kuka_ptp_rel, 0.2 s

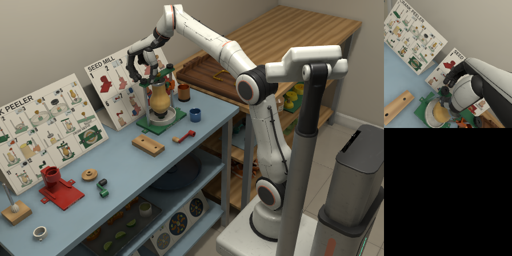R joints 11 14 67 -4 76 -48, 704 -37 249, 1 3 -100, 97 24 2, 40, tips 21 36 176, 34 97 178, 9 97 178, -14 57 94, -31 55 84. Torso joints 334. Base. Camera -325 853 985, 53 -60 -59, -77 -64 -4

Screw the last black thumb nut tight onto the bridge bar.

PTP_REL {A1 0.78, A2 1.26, A3 -1.75, A4 1.67, A5 2.60, A6 -6.14}
GRIP(37.5)
SET_thumb({thumb_x -0.1, thumb_y 2.1, thumb_z 0.0})
SET_index({index_x 0.0, index_y -2.0, index_z 0.0})
SET_middle({middle_x 0.0, middle_y -1.9, middle_z 0.0})
